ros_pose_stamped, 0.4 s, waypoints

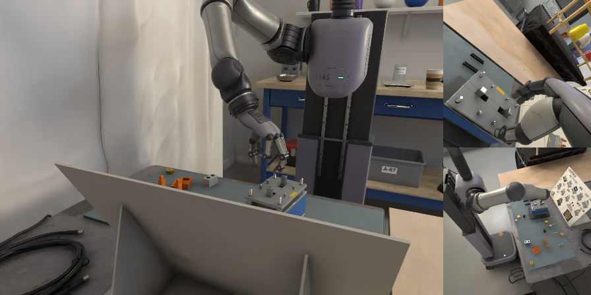R 507 -60 911, 1 1 -100, 30 95 1, 49, tips 13 9 105, 20 70 105, 5 71 105, -8 33 55. Base. Camera 1101 138 1146, -85 -43 -31, -45 89 0
pose: {position: {x: 0.5075, y: -0.0602, z: 0.9109}, orientation: {x: 0.150, y: 0.989, z: 0.005, w: 0.005}}
gripper: {position: 0.0492}
thumb: {thumb_x: 0.0127, thumb_y: 0.0087, thumb_z: 0.1046}
index: {index_x: 0.0196, index_y: 0.0703, index_z: 0.1053}
middle: {middle_x: 0.0052, middle_y: 0.0706, middle_z: 0.1051}
ring: {ring_x: -0.0082, ring_y: 0.0334, ring_z: 0.0554}
base: {forward: 0.0000, left: 0.0000, turn_left: 0.000}

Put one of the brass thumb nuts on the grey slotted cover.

pose: {position: {x: 0.5281, y: -0.1468, z: 0.8693}, orientation: {x: 0.396, y: 0.918, z: 0.001, w: 0.000}}
gripper: {position: 0.0375}
thumb: {thumb_x: 0.0127, thumb_y: 0.0140, thumb_z: 0.1045}
index: {index_x: 0.0196, index_y: 0.0644, index_z: 0.1053}
middle: {middle_x: 0.0052, middle_y: 0.0640, middle_z: 0.1051}
ring: {ring_x: -0.0082, ring_y: 0.0334, ring_z: 0.0555}
base: {forward: -0.0001, left: 0.0001, turn_left: 0.000}
